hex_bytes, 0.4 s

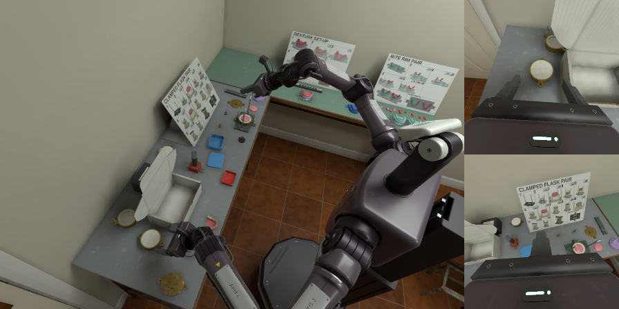R 103 651 858, -68 64 35, 45 0 89, 0. L -170 939 333, -71 66 24, 31 0 95, 88. Base. Camera 1039, 7 78 62, 100 -8 0

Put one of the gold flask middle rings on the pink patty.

800800800800800800FFF7597FEA0D800800800340800800800
